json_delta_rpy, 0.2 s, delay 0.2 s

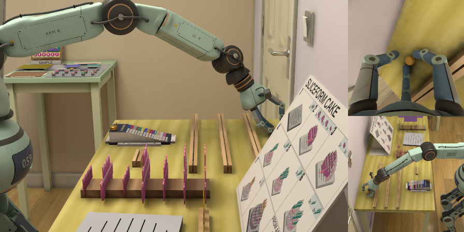R 774 170 21, 58 -3 -82, -81 5 -58, 36, tips 0 -26 147, 23 12 146, -22 13 146. Base. Camera 543 -1264 463, -5 96 -27, 100 5 -2

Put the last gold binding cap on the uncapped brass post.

{"arm": {"position": {"x": -0.1, "y": 0.0, "z": -0.8}, "grip": 0.15, "thumb": {"thumb_x": 0.0, "thumb_y": 2.3, "thumb_z": 0.1}, "index": {"index_x": -2.9, "index_y": -1.3, "index_z": -0.1}}}
